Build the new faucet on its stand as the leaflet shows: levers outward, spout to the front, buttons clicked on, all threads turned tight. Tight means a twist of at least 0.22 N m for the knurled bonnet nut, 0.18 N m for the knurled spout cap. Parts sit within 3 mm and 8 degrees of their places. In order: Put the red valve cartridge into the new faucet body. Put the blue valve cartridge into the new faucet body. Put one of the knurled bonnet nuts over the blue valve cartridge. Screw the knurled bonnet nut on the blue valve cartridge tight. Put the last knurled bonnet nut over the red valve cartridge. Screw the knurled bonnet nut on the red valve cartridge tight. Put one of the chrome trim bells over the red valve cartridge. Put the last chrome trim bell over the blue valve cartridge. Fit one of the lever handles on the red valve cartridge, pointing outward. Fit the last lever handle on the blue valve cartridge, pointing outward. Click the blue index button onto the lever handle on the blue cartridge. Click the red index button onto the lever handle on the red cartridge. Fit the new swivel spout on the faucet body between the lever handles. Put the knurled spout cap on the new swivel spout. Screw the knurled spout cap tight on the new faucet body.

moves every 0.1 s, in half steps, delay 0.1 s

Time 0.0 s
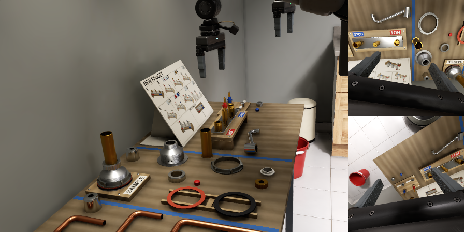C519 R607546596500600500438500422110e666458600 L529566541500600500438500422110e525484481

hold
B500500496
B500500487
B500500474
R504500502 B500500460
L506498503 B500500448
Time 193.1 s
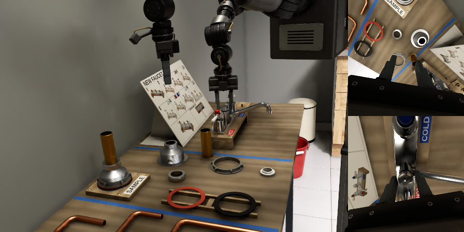C519 R541611576500600500600500495040e560510625 L491561507500600500492500600042e482473451

R500496500501364502500e491466485
R500500500500364500500
R501500502500364500500
R500502500500362500500e497492492
R500498500500364500500
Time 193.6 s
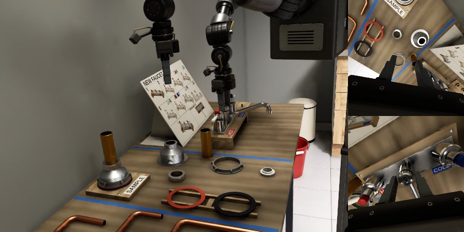C519 R542611576500600500537500593040e557502620 L491561507500600500492500600042e482473451

R500500500500364500500e502504506
R500500500500364500500
R501500502500362500500e502504506
R500498500500362500500
R500500500500362500500e502508506
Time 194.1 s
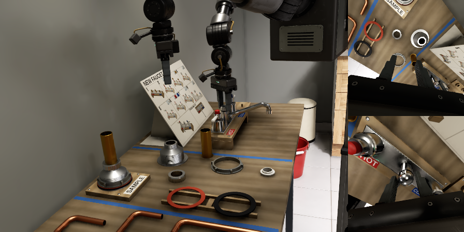C519 R541611576500600500442500581040e557502620 L491561507500600500492500600042e482473450

R500500500501362502500
R500500500500364500500e501502504
R500500500500362500500e501500504
R500500500500364500500
R501500502500372500461
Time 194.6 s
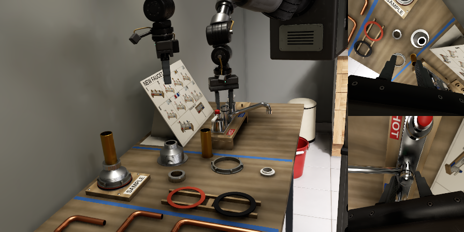C519 R541611576500600500404500472040e557502620 L491561507500600500492500600042e482473450

R500498500500412500500
R502500499500460500500
R502500499
hold
hold
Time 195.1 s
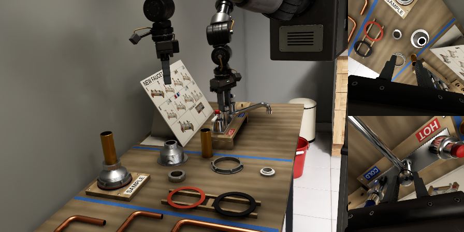C519 R541611576500600500429500429031e557500619 L490561507500600500492500600042e482473450

R503500500500550500500
R503500500500598500500
R503500500500632500500
R503500500499636498500
R502500499497638500500e508528517
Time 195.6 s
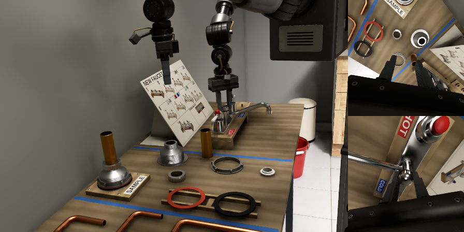C519 R541611576500600500400500493031e558505622 L490561507500600500492500600042e482473450

R502500499500638500500
R502500499500636500500
R502500499500636500500
R502500499498634501500
R502500499498636501500
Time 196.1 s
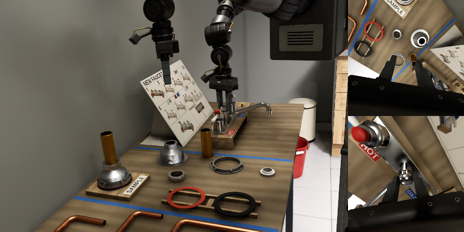C519 R541611576500600500449500586031e560512625 L490561507500600500492500600042e482473450

R502500499498636501500e509526511
R503500500499636498500
R503500500499634498500e505510506
R500500500499636498500e501502502
R500500500500636500500
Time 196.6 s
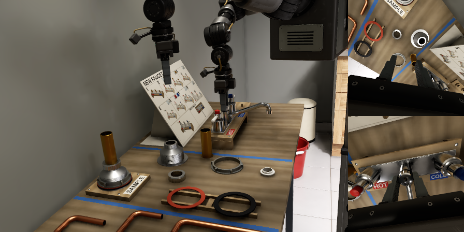C519 R541611576500600500545500589031e561516627 L490561507500600500492500600042e482473450

R501500502500636500500e499498498
R501500502500636500500e500500500
R501500502500636500500e500500500
R501500502500638500500e500500500
R501500502500638500500e501502502
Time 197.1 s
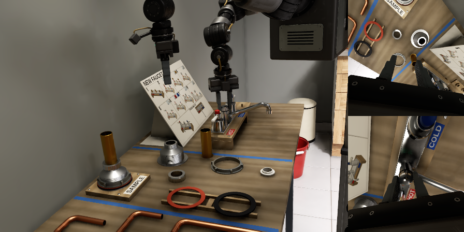C519 R541611576500600500599500489030e561517627 L490561507500600500492500600042e482473451

R501500502498636501500e501502502
R501500502498636501500e500500500
R503500500500636500500
R503500500500628500510e504516502
R503500500500586500509
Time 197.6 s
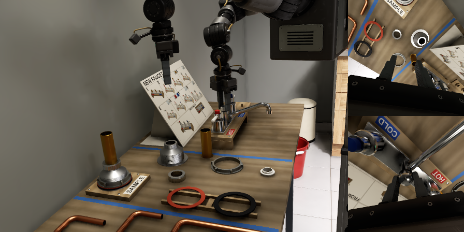C519 R541611576500600500535500406030e562518627 L490561507500600500492500600042e482473451

hold
R503500500500508500500
R500500500500492500500
R500500500500450500500
R500500500500404500500e492476493
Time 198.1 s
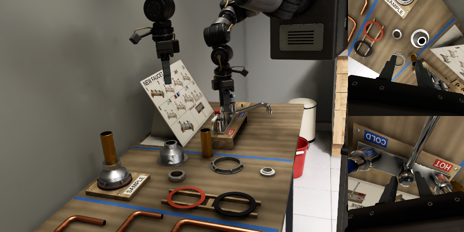C519 R541612576500600500528500404039e562519627 L491561507500600500492500600042e482473451

R500500500500372500500
R500498500500364500500
R502498499500364500500
R500500500500364500500e490468487
R500500500500364500500
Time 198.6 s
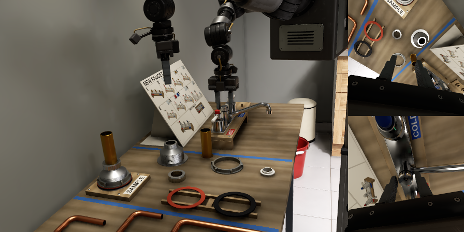C519 R541612576500600500598500479039e560512625 L491561507500600500492500600042e482473451

R500500500500362500500
R502500499500364500500
R501500502500364500500e491470485
R501498502500362500500
R500498500501364502500
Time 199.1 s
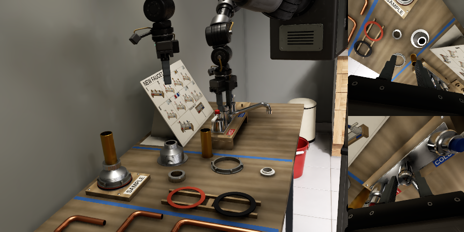C519 R541612576500600500569500572039e558507623 L491561507500600500492500600042e482473451

R500500500500364500500e495486491
R500500500500364500500
R500500500500364500500e501500504
R500500500498362501500e501502502
R501500502500364500500e502504506
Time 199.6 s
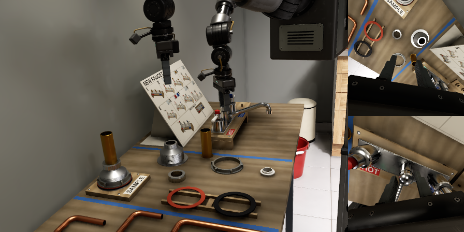C519 R541612576500600500466500594039e557502620 L491561507500600500492500600042e482473451

R501500502500362500500e500500500
R500498500500362500500e500500500
R500500500500364500500e500502500
R500500500500362500500
R500500500500364500500e501502504
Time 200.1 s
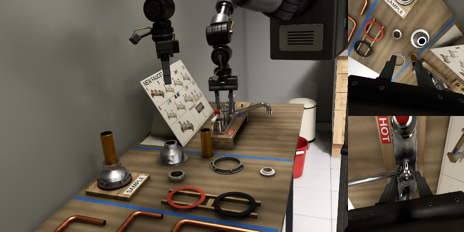C519 R541612576500600500400500499039e557502620 L491561507500600500492500600042e482473451

R500500500500362500500
R500500500500370500461
R500498500500412500500
R500500500500460500500
R502500499
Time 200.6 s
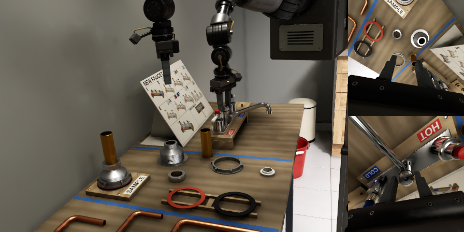C519 R541611576500600500433500426032e557501619 L491561507500600500492500600042e482473451

hold
hold
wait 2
R503500500500550500500
R503500500500600500500
R501500502500632500500
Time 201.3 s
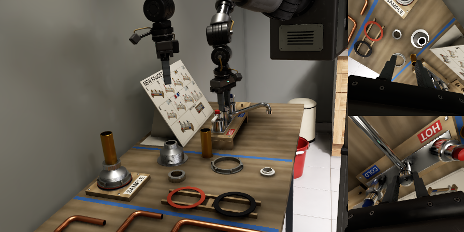C519 R541611576500600500422500438031e557502620 L490561507500600500492500600042e482473451

R501500502500636500500
R501500502500638500500
R501500502500638500500
R501500502498636501500
R503500500498638501500e509524515
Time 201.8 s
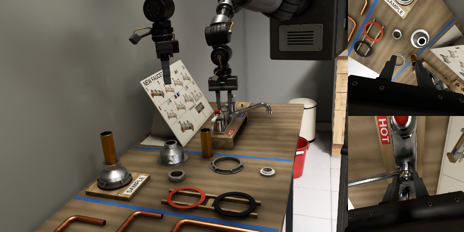C519 R541612576500600500405500532030e559509624 L490561507500600500492500600042e482473450

R503500500500636500500
R503500500500636500500
R503500500500636500500
R503500500499638498500
R503500500499638498500e502504503
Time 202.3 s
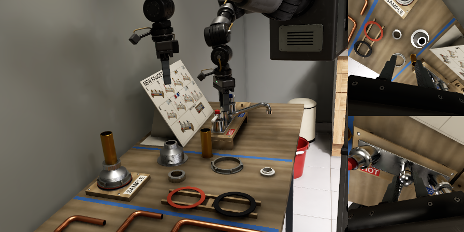C519 R541612576500600500499500600030e561517627 L490561507500600500492500600042e482473450

R503500500499638498500
R503500500500636500500e499496498
R503500500500636500500e499498498
R503500500500636500500
R502500499498636501500e500500500
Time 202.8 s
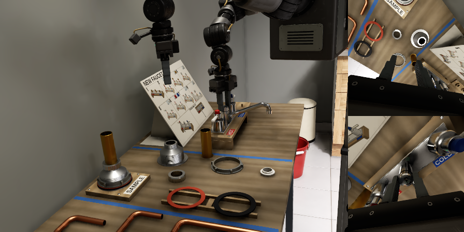C519 R541612576500600500590500544030e561517627 L490562507500600500492500600042e482473451

R502500499498638501500e501502502
R502500499498638501500e500498500
R502500499498638501500e500498500
R502500499498638501500
R502500499498638501500e501504502
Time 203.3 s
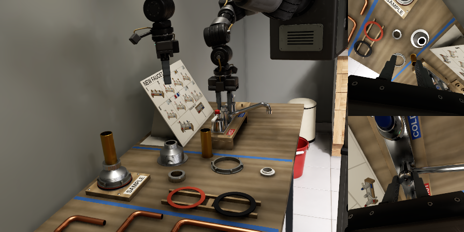C519 R541612576500600500579500439030e561517627 L490561507500600500492500600042e482473451

R502500499500628500510e499500498
R502500499500586500509
R500500500500542500500
hold
R498500501498492501500
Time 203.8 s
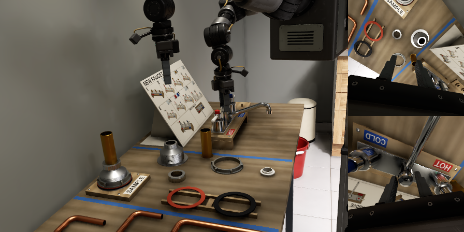C519 R541612576500600500518500402039e561517627 L491561507500600500492500600042e482473451

R500500500500450500500e497484500
R501500502500404500500
R500498500500374500500
R500498500500368500500e490468487
R502500499500364500500
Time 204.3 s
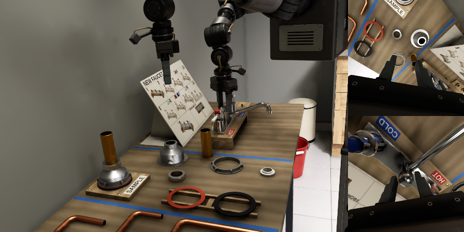C519 R541612576500600500563500422039e561514626 L491561507500600500492500600042e482473450

R503500500500364500500
R500500500500366500500
R500498500501366502500e489468483
R500500500501366502500
R500500500500366500500
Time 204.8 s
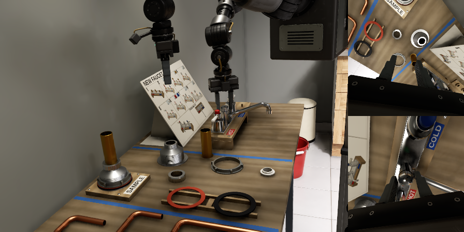C519 R541612576500600500595500532039e558505622 L491562507500600500492500600042e482473450

R500498500500366500500e495482491
R500500500500366500500e497490492
R501500502500364500500e499496498
R500502500500364500500e500504500
R500498500500366500500e501500504
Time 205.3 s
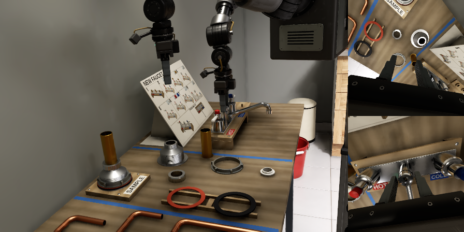C519 R541612576500600500525500597039e557503620 L491562507500600500492500600042e482473451

R502500499500366500500e501504504
R500498500500366500500
R500500500500366500500e500502500
R500500500500366500500
R500500500500366500500e502506506
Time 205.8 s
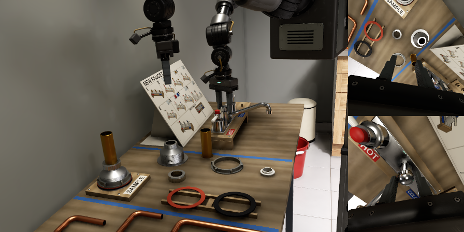C519 R541612576500600500425500566039e557503620 L491561507500600500492500600042e482473451

R500498500500366500500
R501500502500364500500e502506506
R501500502500364500500
R500500500500374500461
R500500500500414500500
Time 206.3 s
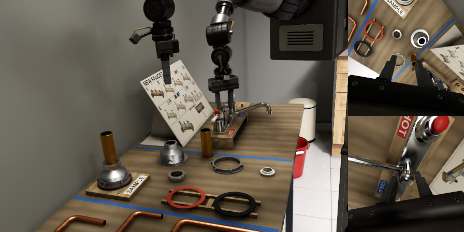C519 R541612576500600500407500464039e557503621 L491561507500600500492500600042e482473451

R500500500500460500500
hold
hold
hold
R503500500500546500500
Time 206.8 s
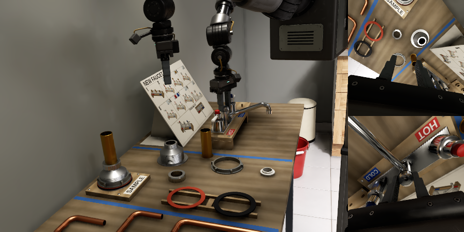C519 R541612576500600500428500431031e557501619 L491561507500600500492500600042e482473451

R503500500500592500500
R503500500500620500500
R503500500500624500500
R503500500500624500500
R503500500498620501500
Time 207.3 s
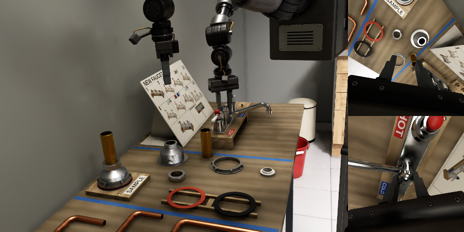C519 R541612576500600500400500501031e558507623 L490561507500600500492500600042e482473450

R503500500498594501500
R503500500500566500500
R503500500500546500500
R503500500500542500500
R503500500500540500500
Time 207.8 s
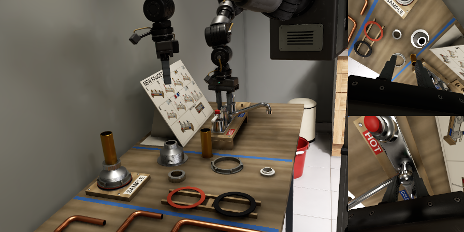C519 R541612576500600500418500558031e560511625 L490561507500600500492500600042e482473450

R503500500500546500500
R503500500500570500500
R503500500500600500500
R503500500499618498500
R503500500499624498500
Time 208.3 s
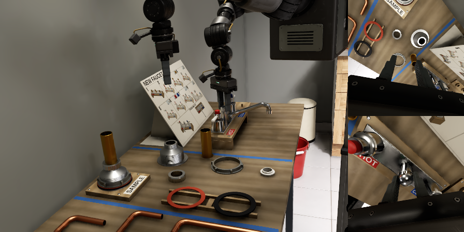C519 R541612576500600500466500594031e561515626 L490562507500600500492500600042e482473451

R503500500500624500500e505512506
R503500500500622500500e499498498
R503500500500602500500
R503500500500582500500
R503500500500566500500e504508505
